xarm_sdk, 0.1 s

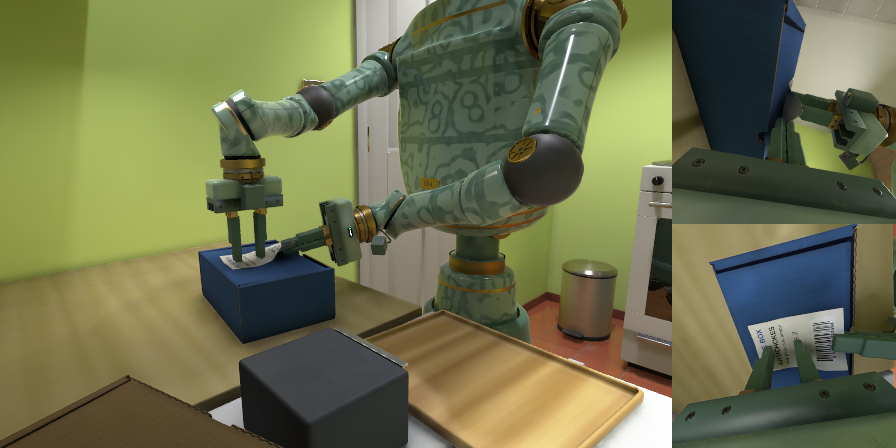R 554 27 99, 0 -1 -100, -100 -6 0, 29. L 482 23 97, 97 -18 -18, 18 -4 98, 0. Base. Camera 742 677 279, -47 -86 -20, -88 48 -3
right.set_servo_cartesian([554.2, 26.8, 99.4, -179.8, -0.4, -86.6])
right.set_gripper_position(220)
left.set_servo_cartesian([481.5, 22.9, 97.5, 100.5, -0.2, 79.6])
left.set_gripper_position(0)
base.move(0.0, 0.0, 0.0)

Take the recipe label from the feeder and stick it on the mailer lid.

right.set_servo_cartesian([554.4, 27.3, 91.5, -179.4, -0.4, -86.9])
right.set_gripper_position(218)
left.set_servo_cartesian([483.7, 21.8, 102.1, 99.7, -0.5, 79.4])
base.move(0.1, 0.1, 0.0)
